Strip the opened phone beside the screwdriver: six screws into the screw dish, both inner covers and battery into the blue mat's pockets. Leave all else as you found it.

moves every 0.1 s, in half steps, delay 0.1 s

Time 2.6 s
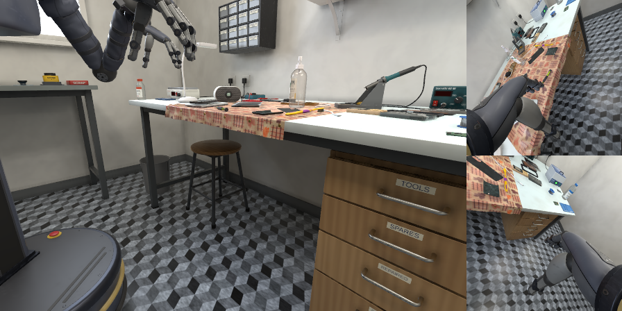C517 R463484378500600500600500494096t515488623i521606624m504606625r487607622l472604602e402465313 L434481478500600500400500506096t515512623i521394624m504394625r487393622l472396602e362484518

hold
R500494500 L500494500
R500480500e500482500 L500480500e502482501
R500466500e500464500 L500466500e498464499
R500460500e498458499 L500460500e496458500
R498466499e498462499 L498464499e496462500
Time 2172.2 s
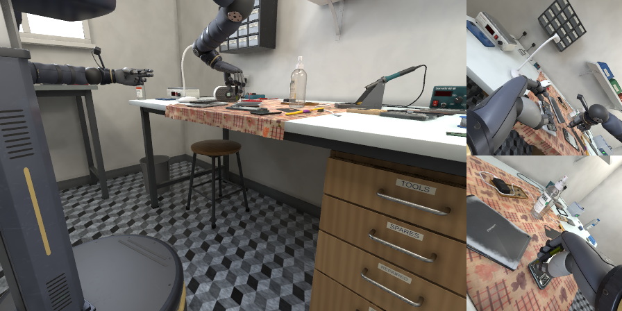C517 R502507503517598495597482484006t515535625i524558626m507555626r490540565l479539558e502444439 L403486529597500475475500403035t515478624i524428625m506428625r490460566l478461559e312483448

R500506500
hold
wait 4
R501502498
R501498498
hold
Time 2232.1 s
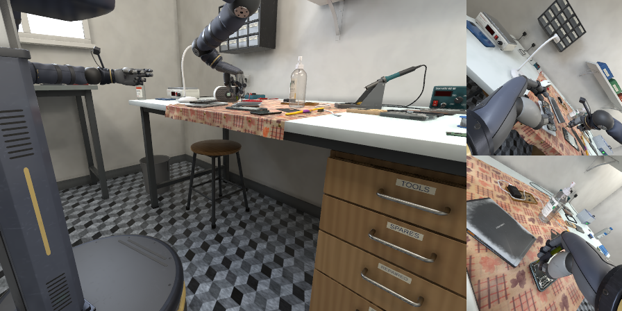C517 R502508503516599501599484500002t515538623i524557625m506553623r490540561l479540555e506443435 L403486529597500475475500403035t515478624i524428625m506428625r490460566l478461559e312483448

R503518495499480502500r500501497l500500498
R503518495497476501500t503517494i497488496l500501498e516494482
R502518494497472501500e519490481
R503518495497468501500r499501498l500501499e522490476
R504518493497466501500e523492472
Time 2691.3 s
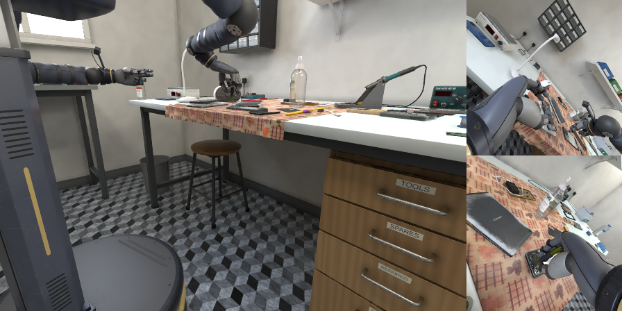C517 R497508498516599501599484498008t515535624i524559625m506557626r490541567l479539560e504455428 L403486529597500475475500403035t515478624i524428625m506428625r490460566l478461559e312483448

Rt502517493i498490497m499491495l501500497
R498510499m499492496r500500497
R498512499m500494498r500500497l501501498
R501514498i498490497l501500498
R501514498499496502500r500500497l500500498
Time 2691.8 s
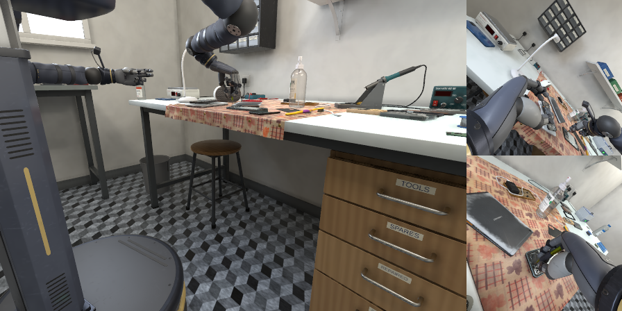C517 R497508498516599501599484498002t515538623i524557625m506553623r490541562l479540556e504455428 L403486529597500475475500403035t515478624i524428625m506428625r490460566l478461559e312483448

R501514498499490502500i498489496l500500498
R499514497499486502500
R499514497499482502500t501516495r500501497l500501498
R500514496499478502500
R500514496499474502500
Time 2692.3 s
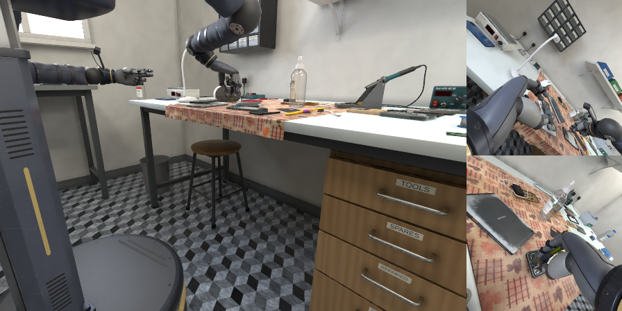C517 R497508497516599503598484508002t515538623i525556625m506552624r490541559l479540553e506455426 L403486529597500475475500403035t515478624i524428625m506428625r490460566l478461559e312483448

R502514497499472502500t501515495r500501498l500501499e523488479
R502514497497468501500t501513495i497490496m500497499l500501499
R500514496497466501500t501511496i497491497m500498500r500501499
R500514496499464502500t501510496r499501499
R502514497499462502500t500509497i498492497m500499500
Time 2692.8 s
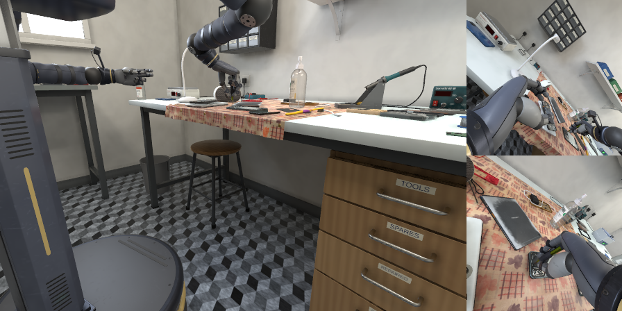C517 R497508497515599507593484534002t515538624i524557626m506553624r490542556l478542551e512451419 L403486529597500475475500403035t515478624i524428625m506428625r490460566l478461559e312483448

R502514497497462501500
R500514496497462501500i498490496
R500514496499464502500e523480467
R500514496499464502500
R500514496499462502500
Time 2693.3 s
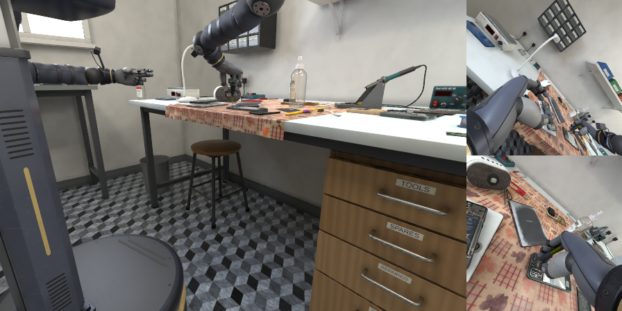C517 R497508497512599511575484564002t516537624i524557626m506552624r489543556l478542551e519446411 L403486529597500475475500403035t515478624i524428625m506428625r490460566l478461559e312483448

R502514497499462502500t499511496
R502514497497462501500
R502514497497464501500
R502514497499464502500i498489496
R502514497499464502500t500511496
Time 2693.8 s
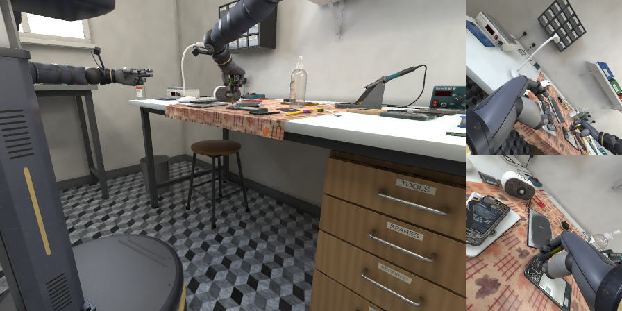C517 R497508497508599514549484586002t515538624i524557625m506552624r489543556l478542551e524441403 L403486529597500475475500403035t515478624i524428625m506428625r490460566l478461559e312483448

R504514498497466501500m500498499e511476486
R504514498497470501500
R504514498497474501500
R502514497497478501500
R502514497499480502500
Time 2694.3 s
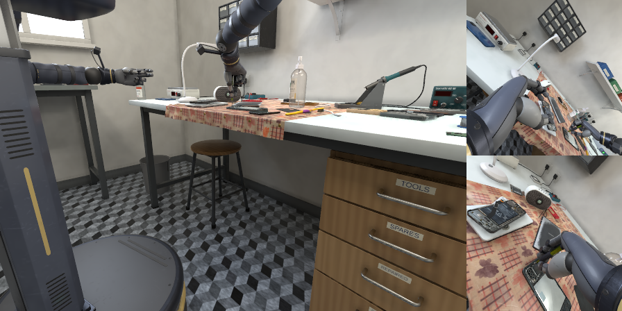C517 R498508497503599516521484596002t514537624i525556625m506553624r489543556l478542551e526435399 L403486529597500475475500403035t515478624i524428625m506428625r490460566l478461559e312483448

R504514498499484502500
R502514497497488501500
hold
hold
Rt502511497i496489496
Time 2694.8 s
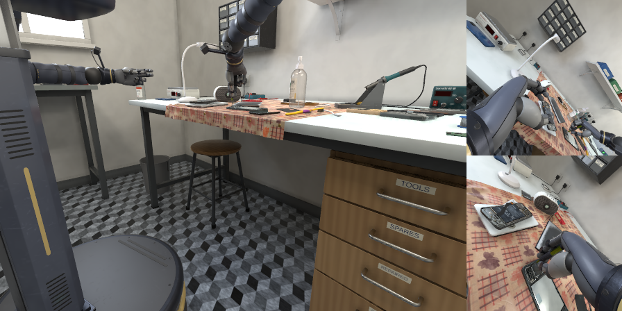C517 R498508497501599516509484598002t514538624i525556625m506553625r489543556l478542551e527433398 L403486529597500475475500403035t515478624i524428625m506428625r490460566l478461559e312483448

hold
hold
hold
R503508499t503508497i498491496m500499500
R503506499t503507498i499492497
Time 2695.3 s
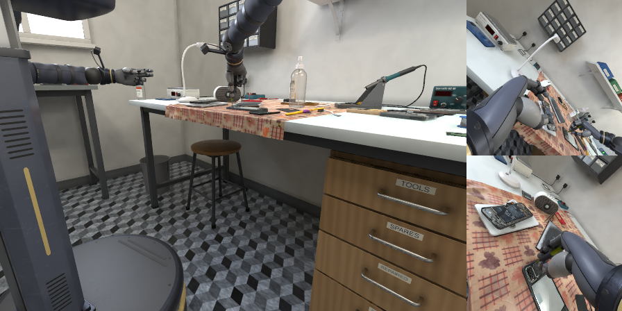C517 R498508497500599516509484598002t513537624i524556626m506553625r489543556l478542551e527433398 L403486529597500475475500403035t515478624i524428625m506428625r490460566l478461559e312483448

R502502501t503506498
R502498501t503508498
R502494501
R500490500t502507498
R500492500i498493497
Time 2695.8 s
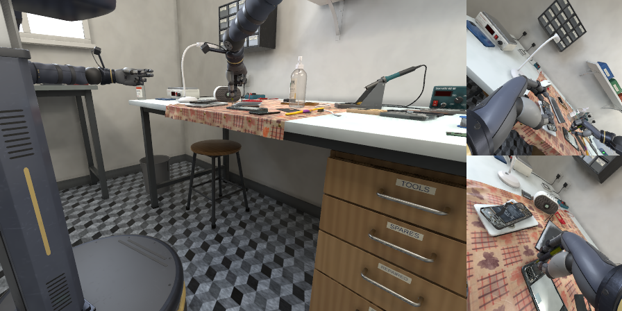C517 R498507497500599515509485598003t515537624i525556626m506553625r489543556l478542551e527432398 L403486529597500475475500403035t515478624i524428625m506428625r490460566l478461559e312483448

R499496502t502505498i498493498m501500500
Ri498494498r500500501
R500500500t502505499l501500501
Rt501506499
Rt501508498i498492497
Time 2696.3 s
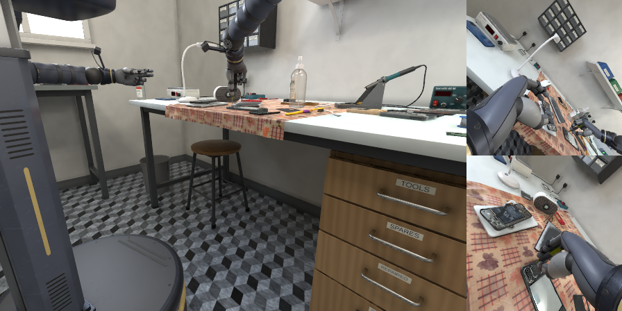C517 R498506497500599515509485598004t515536624i525557626m507553625r490542557l478542552e528431398 L403486529597500475475500403035t515478624i524428625m506428625r490460566l478461559e312483448

Rt501506498i498493497
Rt501504499i498494498
Rt501502499i498495498m500501500r500500501l500499501
Rr500499502l500499502
Rt501503499
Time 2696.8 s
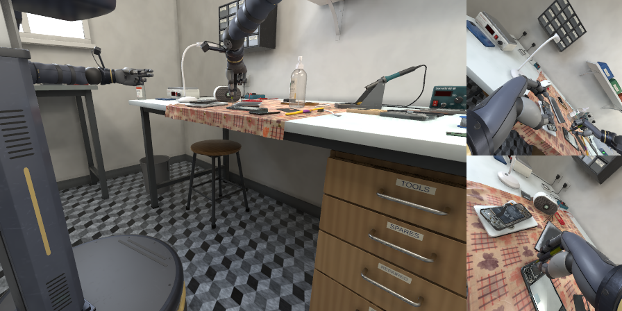C517 R498506497500599515509485598004t515536624i524557626m506553625r490542558l478541553e528431398 L403486529597500475475500403035t515478624i524428625m506428625r490460566l478461559e312483448

Rt501506498i498493498m499500500
Rt502510497i498492497m500498499r500500499l501500500
Rt502512496i498490497m500497499r500501498l501501498
hold
R499500502500512500500r500501498l500501498
R499500502500528500500t502509497i498491496m500499499
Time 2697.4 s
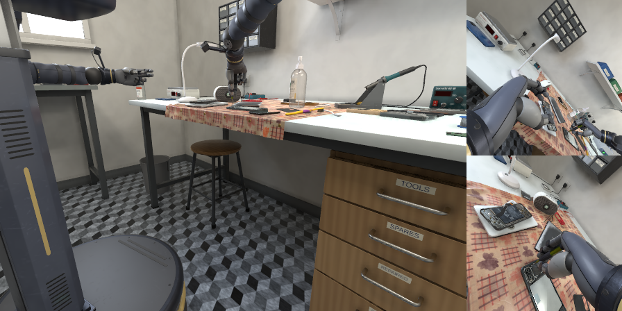C517 R498506497500599515509485598002t515537624i524557626m506552625r490542558l479541552e528431398 L403486529597500475475500403035t515478624i524428625m506428625r490460566l478461559e312483448

R497500501500534500500t502508498i498492497
R497498501501536498500t501506498i498493497m500501500e490522515
R499498502501536498500t501507498
R499500502500534500500
R500502500500536500500t502508498i497492497m500499500
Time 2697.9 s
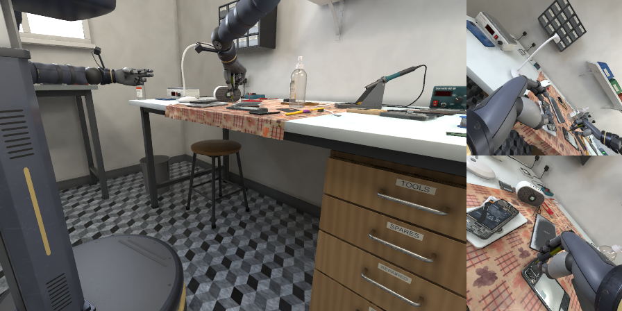C517 R498506497505599515538484591003t515537624i525557626m506553625r490543556l478542551e525438401 L403486529597500475475500403035t515478624i524428625m506428625r490460566l478461559e312483448

R499500502500536500500i497491497
R499500502498534499500r500501499e487512532
R499500502498534499500i498491497
R499500502500536500500t502506498i499492497
R499500502500536500500t501504499i499494498m500501500
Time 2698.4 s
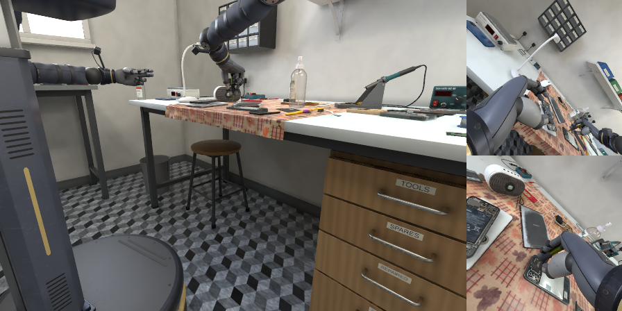C517 R498506497510599512567485573003t515537624i524557626m506553625r490543556l478542551e521443408 L403486529597500475475500403035t515478624i524428625m506428625r490460566l478461559e312483448

R499500502498534499500t501503499r500499501l501499501
R499500502498534499500i498495498r500499502l501499502
R498500503501534498500r500499503
R499500502501536498500t501505499r500499502l500499502e476512534
R499500502500536500500t501507498i498493498m500499500l500500501
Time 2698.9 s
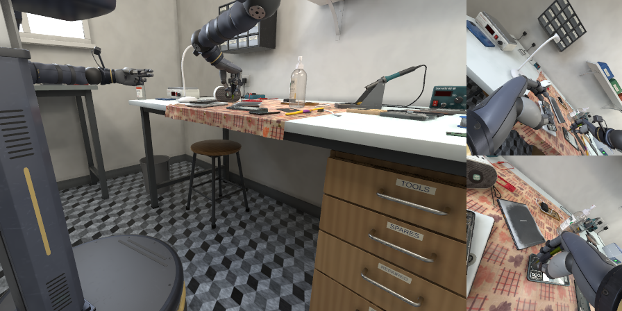C517 R498506498513599508587485547004t515536624i524557626m506553625r490542558l479541553e515448417 L403486529597500475475500403035t515478624i524428625m506428625r490460566l478461559e312483448

R499498502500534500500t501509497i498492497r500500499l500501499
R499500502498534499500t501508497r500501498
R501500503498534499500t501506498l500501498
R499500502500522500500t501505499i499493498
Rt502507498i499492497
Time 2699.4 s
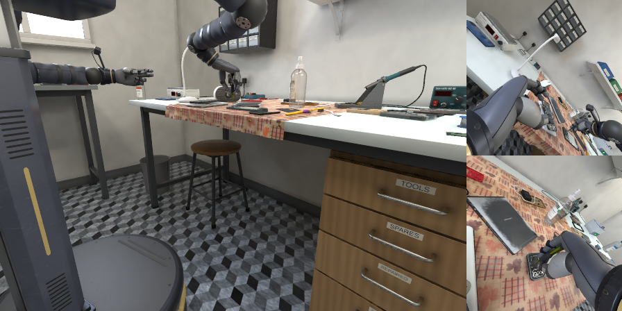C517 R498506498515599502598484515003t515537624i524557626m506553625r490542557l478542552e508452425 L403486529597500476476500403035t515478624i524428625m506428625r490460566l478461559e312483448

Rt502508498r500501499
Rt501506498
Rt501505499i498494498m501500500
R500500500r500499500
Rt501504499r500499501l501499501
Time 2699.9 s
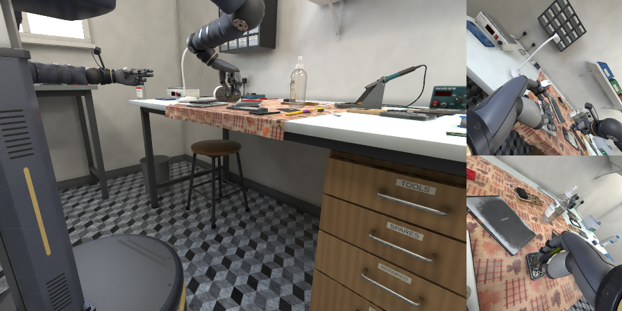C517 R497506498515599502598485512003t515536624i525556626m506553625r490543556l478542551e507452426 L403486529597500475475500403035t515478624i524428625m506428625r490460566l478461559e312483448

Ri498495498m500501500
Rt501503499r500499502l501499502
Rt501502499i499496498r500499503l500499502
Rt501503499i499495498l500499502
Rt501504499i499494498
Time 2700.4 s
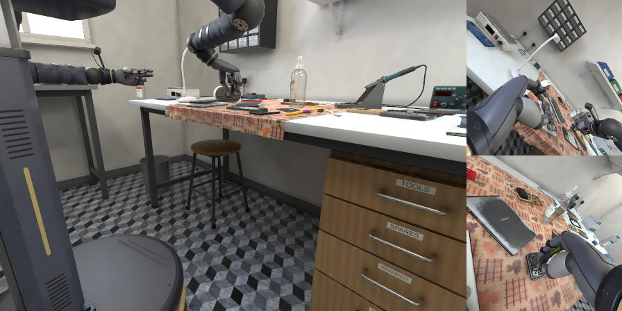C517 R497506498515599502598485512004t515536624i524557626m506553625r490542559l479540553e507452426 L403486529597500475475500403035t515478624i524428625m506428625r490460566l478461559e312483448

Rt501508498i498493498m500499500r499500500
R500500500500498500500t501509497i498492497m500498499r499501498l500501498
R501500498500488500500
R499500497498478499500t501507498r500501497
R500500496498472499500l500501498e524484482
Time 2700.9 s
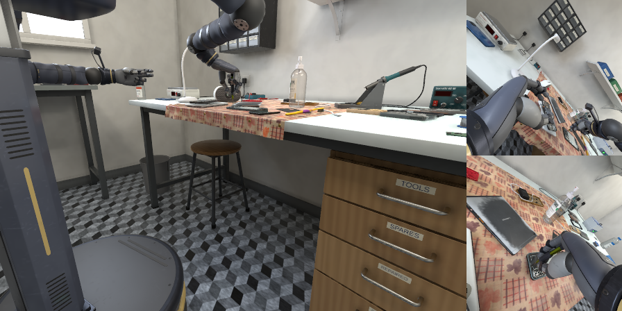C517 R497507498515599503597485516003t515537624i524557626m506553625r490542558l478541553e508452425 L403486529597500475475500403035t515478624i524428625m506428625r490460566l478461559e312483448

R499500497500470500500t501508498r500501498
R499500497500470500500
R499500497501472498500
R499502497501480498500
R499504497500490500500t501506498i498493498m500499500
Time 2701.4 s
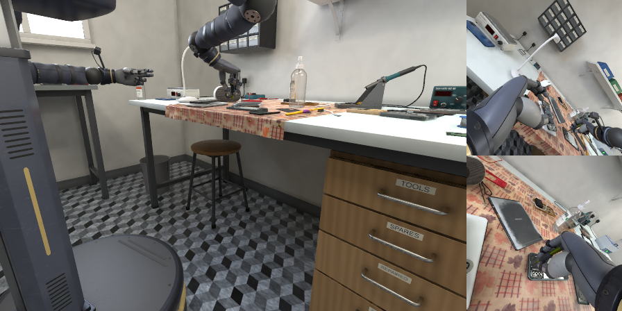C517 R497507497515599507589484542003t515537624i524557625m506553625r490543556l478542551e514449419 L403486529597500475475500403035t515478624i524428625m506428625r490460566l478461559e312483448

R499502497499496502500t501505498m500501500
R500500500l501500501
Rt501505499i499493498r500500501
R500500500t501506498i499492497m500499500
Rt501509498i498491497m500498500
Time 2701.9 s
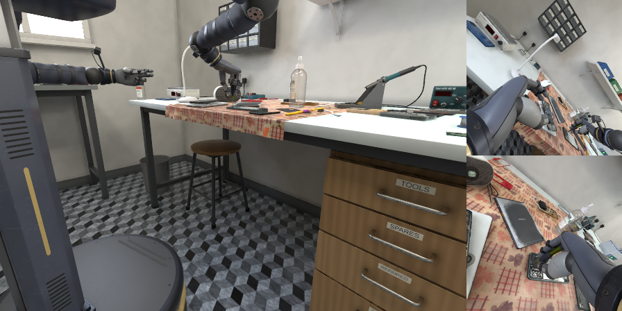C517 R497507497514599507587484546004t515536624i524557626m506553625r490543556l478542551e515448417 L403486529597500475475500403035t515478624i524428625m506428625r490460566l478461559e312483448

Rt501508498r500500499
Ri498492497m500499500l500500499
Rt501505499i498493498m500501500
Rt501504499i499495498r500500501l500500501
Rt501503499r500499502l501499502
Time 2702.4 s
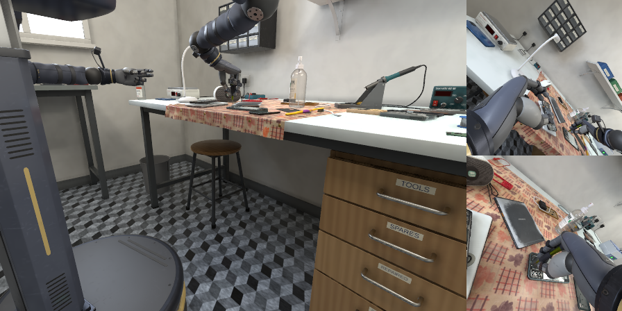C517 R497507497514599507587484546003t514537624i524557626m506553625r490543556l478542551e515448417 L403486529597500475475500403035t515478624i524428625m506428625r490460566l478461559e312483448

Rt501502499i499496498r500499503
Ri499496499r500499503l501499502
Rt501503499l500499502
Rt502507498i498494498m500499499
Rt502508498i498493497m500498499r500500498l500501499
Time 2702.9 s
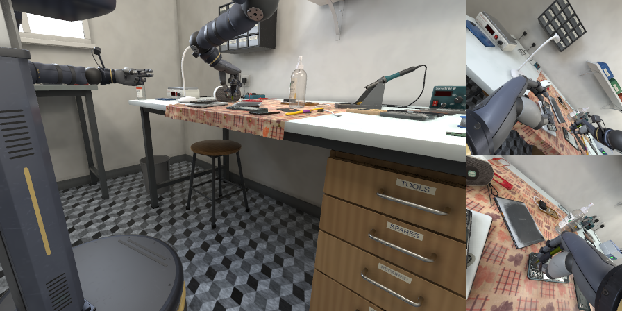C517 R497507497514599507587484546004t515536624i525557626m506553625r490542560l479540554e515448417 L403486529597500475475500403035t515478624i524428625m506428625r490460566l478461559e312483448

Ri498492497
Rr500501497l501501498
R500502500t502508497r500501498l500501498
R500504500t501507498r500501498
hold
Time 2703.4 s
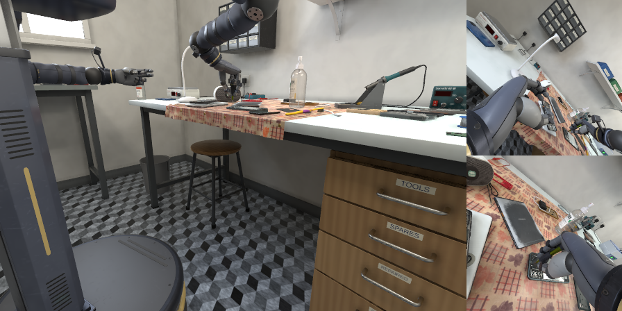C517 R497507497514599507587484546003t515537624i524557626m506553625r490542557l479541552e515448417 L403486529597500475475500403035t515478624i524428625m506428625r490460566l478461559e312483448

hold
Rt502508498
Rt502507498
hold
R500502500t502506498m500499500
Rt501505499i498493498
Rr500500501
Rl501499501
Rt501504499i499494498m501500500
Rt501503499i499495498r500499502l501499502
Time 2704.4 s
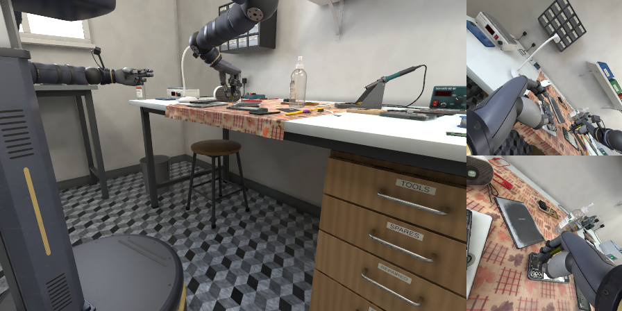C517 R497507497515599507587484546003t515537624i524557626m506553625r490543557l478541552e515448417 L403486529597500475475500403035t515478624i524428625m506428625r490460566l478461559e312483448

Rt501502499i499496498m500501500r500499503l500499502
Ri499496499r500499503l500499503
Rt501501500i499496499r500499503
Rt501505499i498494498m500499500
R500498500t502509497i498492497m500498499r500500499l500501499
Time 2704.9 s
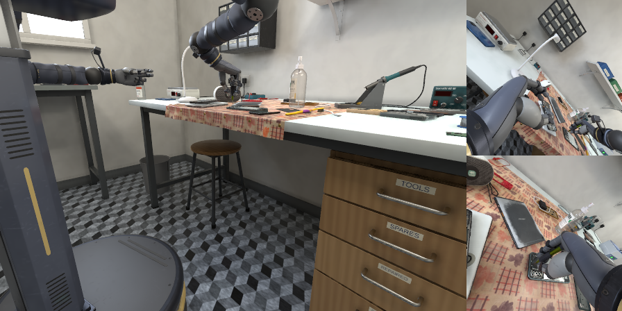C517 R497508497515599507587484546004t515536624i525557626m506553625r490541561l478540555e515448417 L403486529597500475475500403035t515478624i524428625m506428625r490460566l478461559e312483448

R500496500t502508498i498493498r500500497l501501498
R500496500t501506499i498494498m500499500
Rt501505499r499501498l500500498
Rt501504499m501500500l500500499
Rt501503499i499495498r500501500l500500501
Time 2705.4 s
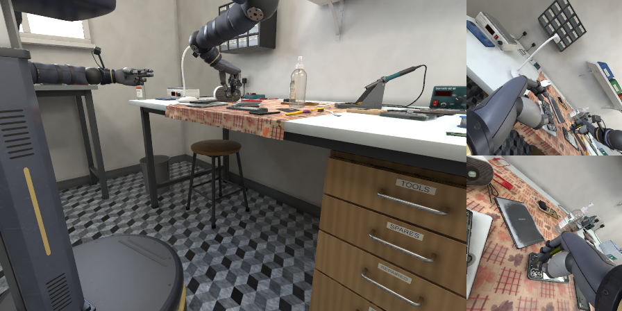C517 R497507497514599507587484546003t515536625i524557626m506553625r490541559l478541553e515448417 L403486529597500475475500403035t515478624i524428625m506428625r490460566l478461559e312483448

R500502500t501502499m500501500r500500502
R500506500i499496499l501499502
Rt500502499r500499503l501499502
Rt501504499i499495498
Rt501506499i499494498r500500501
Rm500499500r500500499l500501499
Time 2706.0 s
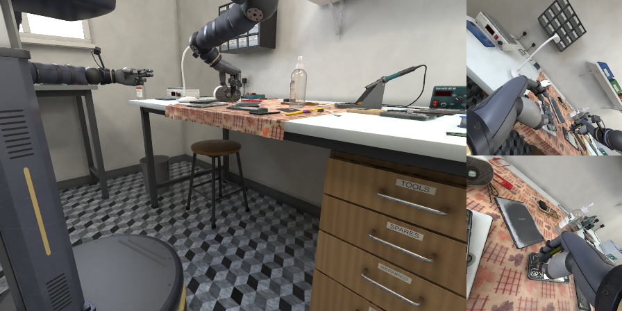C517 R497507497515599507587484546004t515536624i524557626m506553625r490541562l479540556e515449417 L403486529597500475475500403035t515478624i524428625m506428625r490460566l478461559e312483448

Rt501507498i498493498r500501497l500501498
Rt501505499i498494498
Rt501503499i499495498m500501500
Rt501502499i499496498r500500501
Rt501502499i499496499r500499502l500499501
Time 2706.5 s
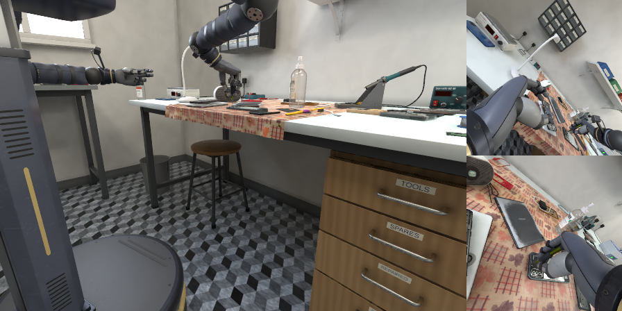C517 R497507497515599507587484546004t515536624i524557626m506553625r490542559l479541554e515449417 L403486529597500475475500403035t515478624i524428625m506428625r490460566l478461559e312483448

Rl500499502
Rt501506499i498494498m500499500
R500502500t501508498i498493497m500498499r500501499l500501499
Rr500501498l501501498
Rt501505498i499494498m501500500r500501497
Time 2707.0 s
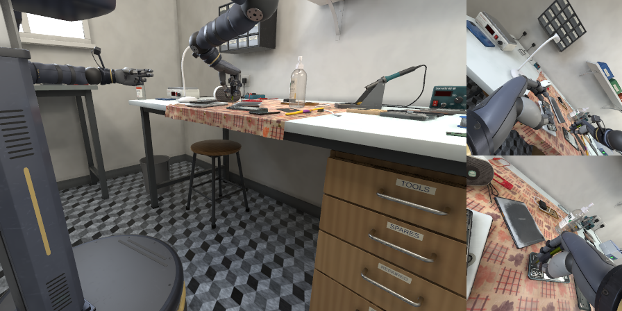C517 R497508497515599507587484546003t515537624i524557626m506553625r490541560l478540555e515449417 L403486529597500475475500403035t515478624i524428625m506428625r490460566l478461559e312483448

hold
R500504500t501504499r500500499
R500506500t501506499i498493498m500499500
Rt501508498i498492497l500501499
Rt502507498i498493498r499501498
Rt501505499i498494498r499501499
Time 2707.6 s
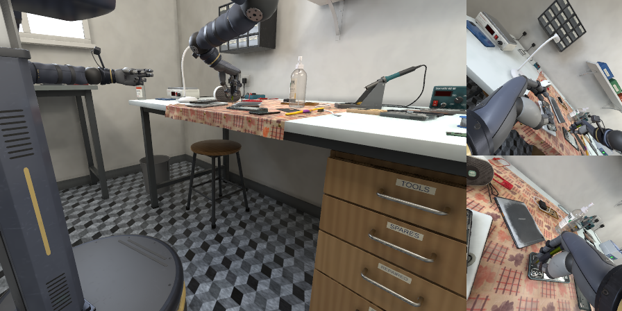C517 R497508497515599507587484546003t515537624i524557626m506553625r490542558l479541553e515449417 L403486529597500475475500403035t515478624i524428625m506428625r490460566l478461559e312483448

Rt501503499i499495498m500501500
Rt501502499i499495498r500499502l500499501
Ri499496498r500499503l500499502
Rt501503499l501499503
Rt502507498i498494498m500499500
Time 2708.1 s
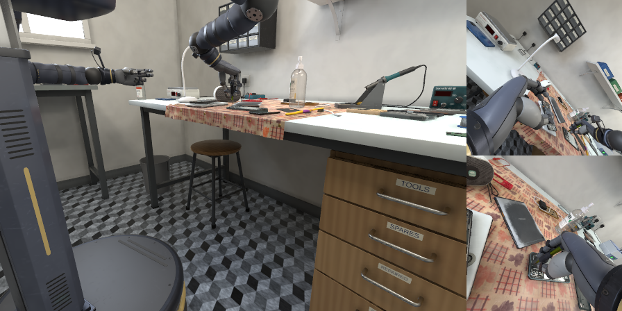C517 R497508497515599507587484546004t515536624i524557626m506553625r490542559l478541553e515449417 L403486529597500475475500403035t515478624i524428625m506428625r490460566l478461559e312483448

Rt502512497i498491498m500497499r500500499l501500500
Rt503515495i498489496m500495498r500501497l500500498
Rt502514495m500496498
Rt502510497i498491497m500498499r500501497l500501498
Rt502507498i497493498m500499500l500501498
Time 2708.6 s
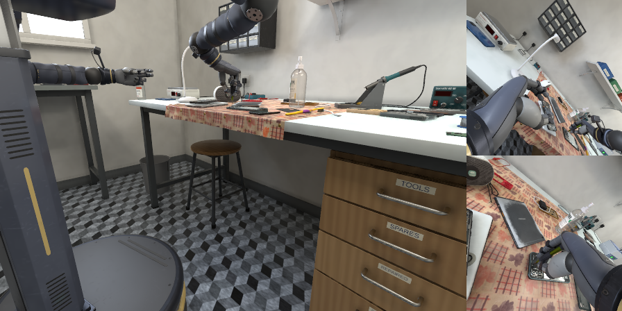C517 R497508497515599507587484546002t515537624i525556626m506552625r490542558l478540553e515449417 L403486529597500475475500403035t515478624i524428625m506428625r490460566l478461559e312483448

Rt502505499
Rt502504499i498495498m500499500
Rt500502500i500498499m500500499l500500501
Rt500500499i501500500m500501500r500500501
Rt500499500i501502500m500502500
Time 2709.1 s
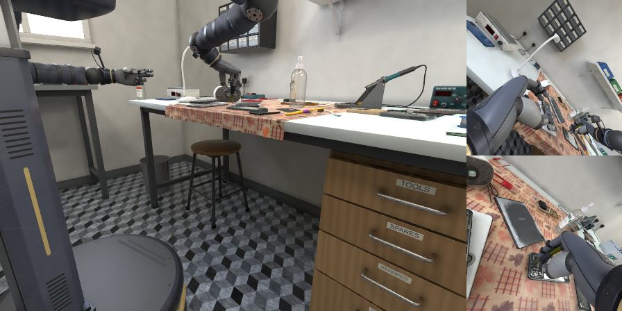C517 R497508497515599507587484546004t515536624i524557626m506553625r490543557l478541552e515449417 L403486529597500475475500403035t515478624i524428625m506428625r490460566l478461559e312483448

Rt500497500i500503500m500504500
R500506500t500496500i500504500m500505500
Rt500491500i499509499m500513500r500500502l500500502
Rt500495500i499506499m500513500r500501503l501498503
Rm500507500r500498506l501499503
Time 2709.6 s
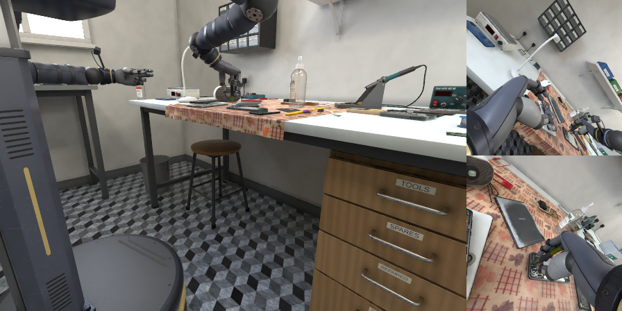C517 R497508497515599507587484546015t515531624i525562626m506559625r490543558l478541553e515449417 L403486529597500475475500403035t515478624i524428625m506428625r490460566l478461559e312483448

Rr500499504
Rl500500502
R501508498502512501500r500500502
R499510497501528503500l500500502
R500510500501546503500e470518535
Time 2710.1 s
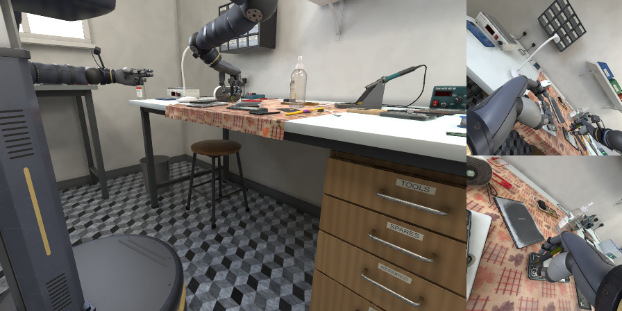C517 R497508497515599508589484543023t515528624i524566625m506566625r490542564l478540557e514449418 L403486529597500475475500403035t515478624i524428625m506428625r490460566l478461559e312483448

R499510502499556502500r500499501l500500501e458520547
R498510503497552501500t500499500l500500501e459520542
R499510502497540501500r500499501
R500510500500522500500
R501510498500508500500l501499501
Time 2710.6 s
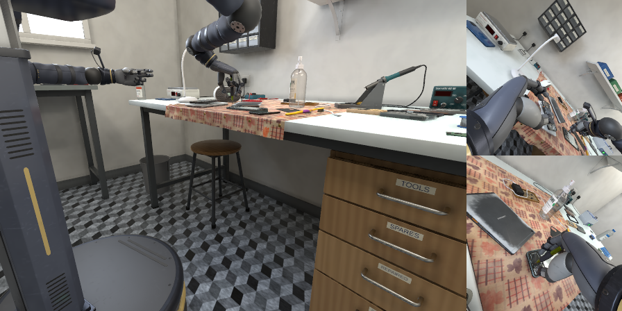C517 R497508498515599501599485502023t515528624i524566625m506566625r490540566l478540559e505454428 L403486529597500475475500403035t515478624i524428625m506428625r490460566l478461559e312483448

hold
hold
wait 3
R503510499
R504510500t501504500i500497500m500497500
Rt501505500i500496500m500496500
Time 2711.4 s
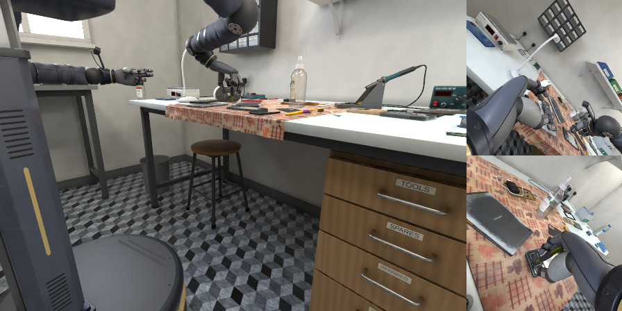C517 R497508497516599501599484499024t515527624i524566625m506566625r490540566l479539560e504454428 L403486529597500475475500403035t515478624i524428625m506428625r490460566l478461559e312483448

Ri500496500
Rt500504500i500496500m500496500
Rt500504500i500496500m500496500
Rt500504500i500496500m500496500
Rt500504500i500495500m500496500
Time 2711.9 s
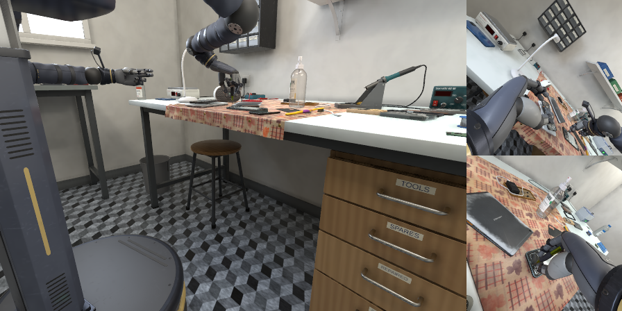C517 R497508498516599501599484499010t515534624i524560625m506560625r490540566l479539560e504454428 L403486529597500475475500403035t515478624i524428625m506428625r490460566l478461559e312483448

Rt500501500i499500500m500501500
Rt500507498i499497499m500498499r500500499l500500499
Rt501514495i498494498m500496498r500500497l500500497
Rt502517493i498492497m499493497l501500497
R503512499r500500497
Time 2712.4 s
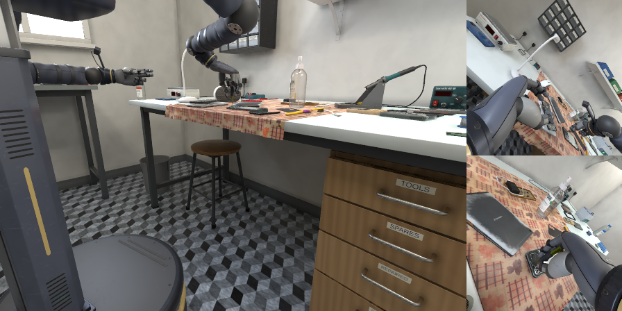C517 R497508498515599501599485499005t515537624i523558625m506557624r490540564l479539558e504454428 L403486529597500475475500403035t515478624i524428625m506428625r490460566l478461559e312483448

R504514498t502517494i499490497m500494498r500500497l501501498
R502516497499498502500m500495498l501500498
R502514497499492502500r500500497l500500498
R504514498498488499500r500500497l500500498
R505516496498486499500
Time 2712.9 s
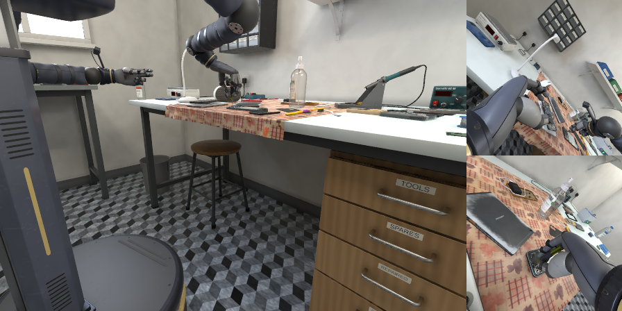C517 R497508498515599502599485503003t515538624i525557626m506555624r490540560l479539554e505454428 L403486529597500475475500403035t515478624i524428625m506428625r490460566l478461559e312483448

R505514496499484502500r500501497l500501498
R505514496499480502500
R505516496497476501500
R505516496498474499500i497491496r499501499l500501499
R505514496498472499500e522488476
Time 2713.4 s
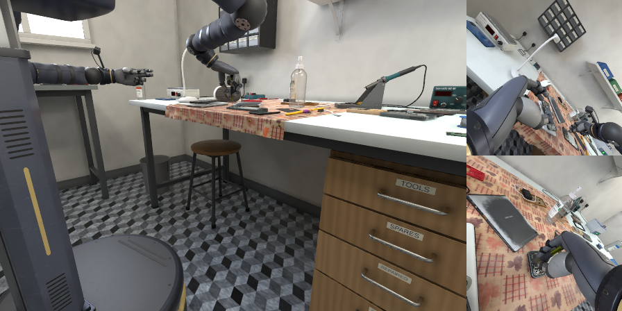C517 R497508497515599505597485521002t515538624i525557626m506555623r490541557l479541552e509453424 L403486529597500475475500403035t515478624i524428625m506428625r490460566l478461559e312483448

R505514496497470501500e523486475
R506516494497470501500m500497499r500502499e522488474
R506514494499470502500
R505514496499470502500
R505516496498470499500
